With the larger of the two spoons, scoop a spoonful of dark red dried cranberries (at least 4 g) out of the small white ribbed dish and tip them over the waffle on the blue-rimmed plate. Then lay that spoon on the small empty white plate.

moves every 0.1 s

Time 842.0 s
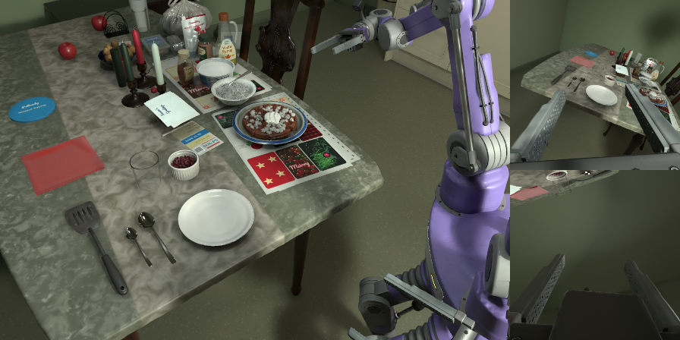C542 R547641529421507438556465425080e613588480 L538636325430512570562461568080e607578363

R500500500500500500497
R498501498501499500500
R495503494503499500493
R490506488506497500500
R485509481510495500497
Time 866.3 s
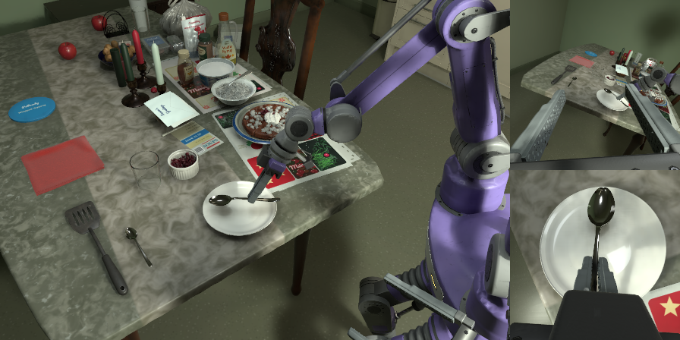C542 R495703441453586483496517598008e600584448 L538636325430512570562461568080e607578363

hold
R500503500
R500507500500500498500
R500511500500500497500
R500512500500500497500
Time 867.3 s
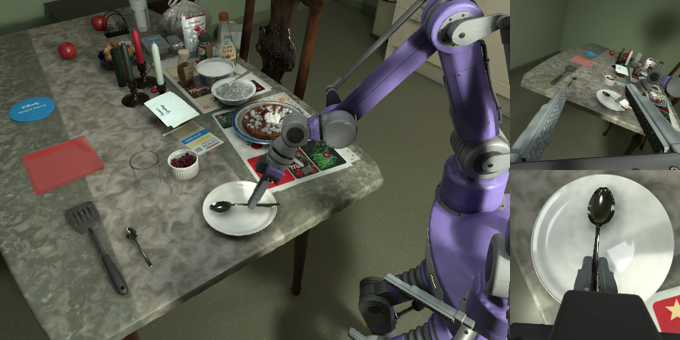C542 R495709441456588483497517598008e595586448 L538636325430512570562461568080e607578363

hold
R500500500500500500520
hold
hold
hold
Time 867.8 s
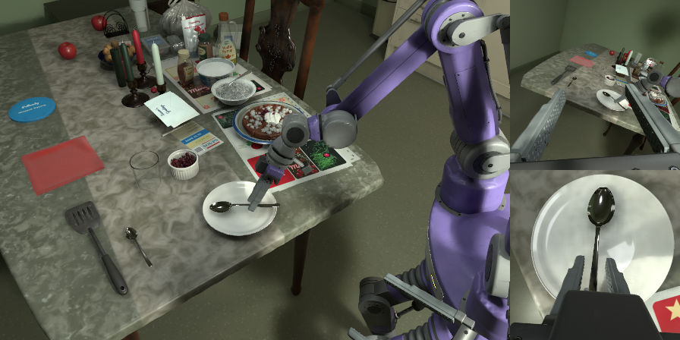C542 R495709441456588483497517598028e595586448 L538636325430512570562461568080e607578363

hold
hold
R500499500
R501495500
R502489500500500500524
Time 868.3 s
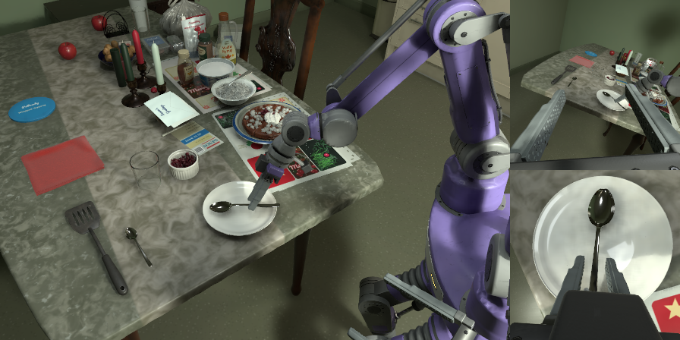C542 R496707441456588483497517598028e596586448 L538636325430512570562461568080e607578363

R504481500
R506473500500500500540
R508467500500500500530
R509464500500500500520
R509464500
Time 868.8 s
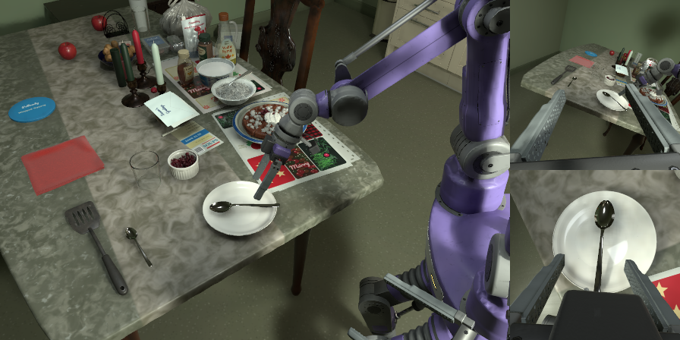C542 R499691441456588483497517598080e610580447 L538636325430512570562461568080e607578363

R508470500
R505479501
R503488501
hold
hold
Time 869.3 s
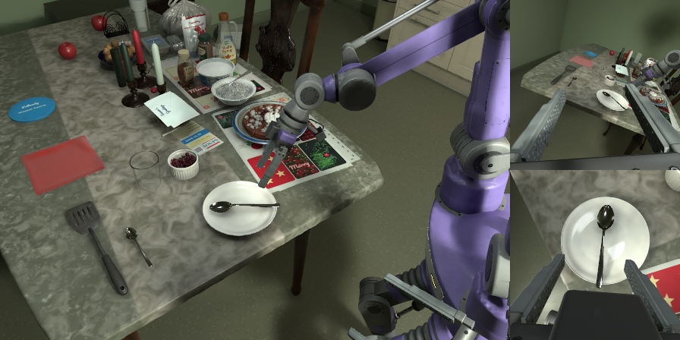C542 R502683441456588483497517598080e619578446 L538636325430512570562461568080e607578363

hold
hold
hold
hold
hold
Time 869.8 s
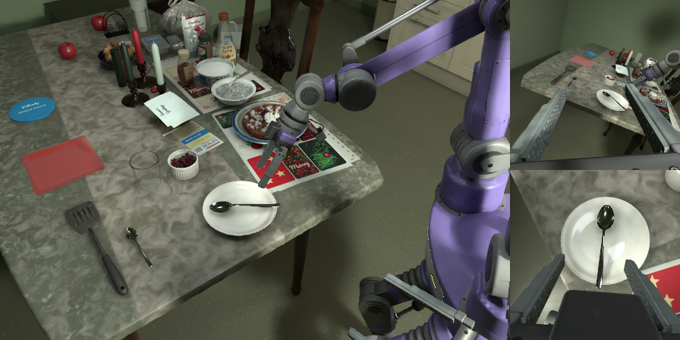C542 R502683441456588483497517598080e619578446 L538636325430512570562461568080e607578363

hold
hold
hold
hold
hold
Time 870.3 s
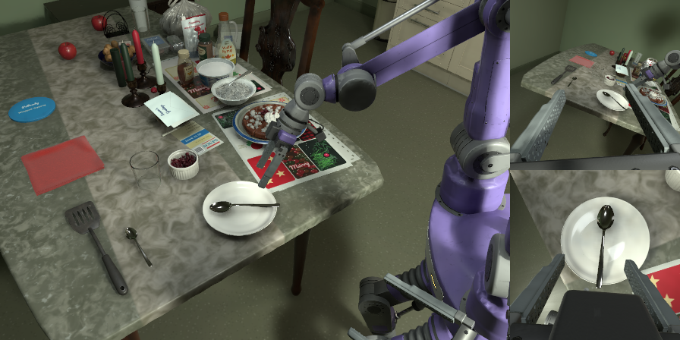C542 R502683441456588483497517598080e619578446 L538636325430512570562461568080e607578363

hold
hold
hold
hold
hold
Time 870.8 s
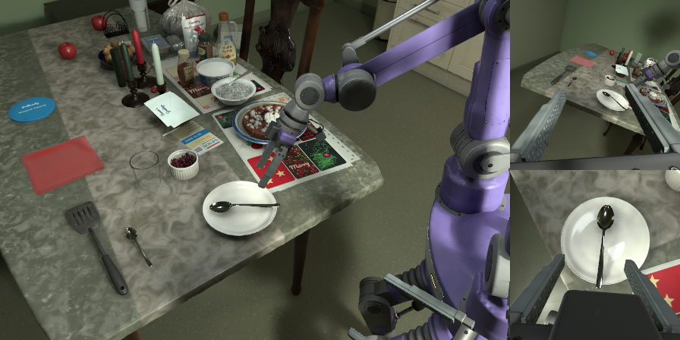C542 R502683441456588483497517598080e619578446 L538636325430512570562461568080e607578363

hold
hold
hold
hold
hold
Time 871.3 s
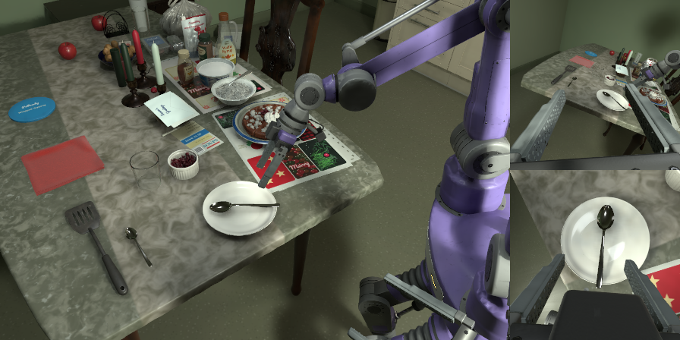C542 R502683441456588483497517598080e619578446 L538636325430512570562461568080e607578363

hold
hold
hold
hold
hold
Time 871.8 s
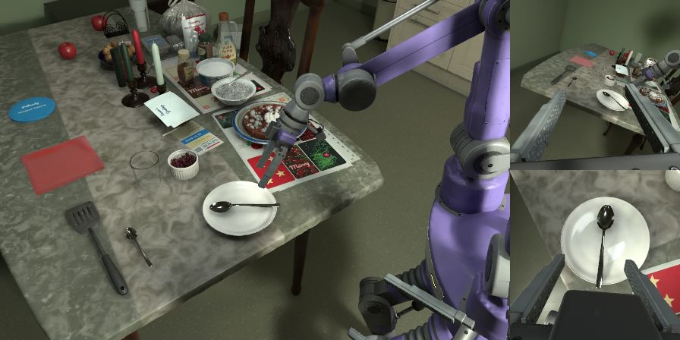C542 R502683441456588483497517598080e619578446 L538636325430512570562461568080e607578363

hold
hold
hold
hold
hold
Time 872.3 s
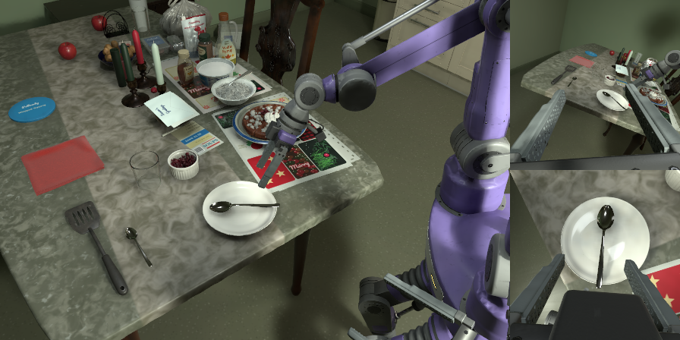C542 R502683441456588483497517598080e619578446 L538636325430512570562461568080e607578363

hold
hold
hold
hold
hold
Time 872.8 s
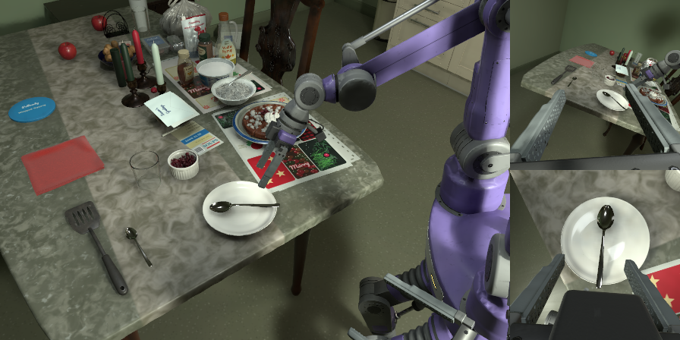C542 R502683441456588483497517598080e619578446 L538636325430512570562461568080e607578363

hold
hold
hold
hold
hold
